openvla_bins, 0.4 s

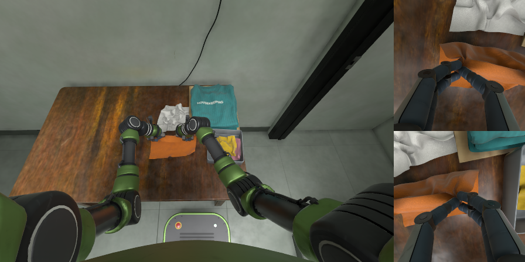R -60 36 995, 0 30 95, 100 8 -2, 0, tips 0 -8 145, 12 4 146, -12 4 147. L -219 38 993, -1 30 95, 99 -11 4, 0, tips 0 8 145, 12 -4 146, -12 -4 147. Base. Head 0 60. Camera 981, 0 -50 -87

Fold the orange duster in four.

126 148 135 115 124 117 0 128 128 128 128 128 128 128 128 128 126 150 133 116 127 127 0 128 128 128 128 128 128 128 128 128 128 128 128 128 128
